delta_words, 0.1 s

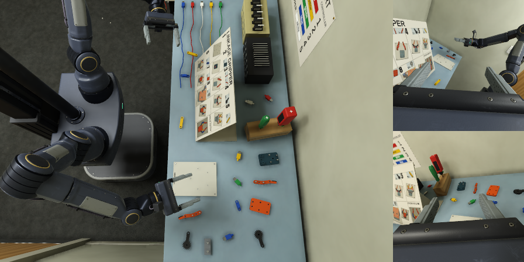R -22 900 67, 90 26 35, 31 19 -93, 80. L -138 832 627, 19 7 -98, -91 -37 -20, 110. Base. Camera 1917, -1 96 30, 100 1 0

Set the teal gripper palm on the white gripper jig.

R right 51 down 23 away 9 tipnear 2 cw 1 tipleft 2 L right 0 tipaway 0
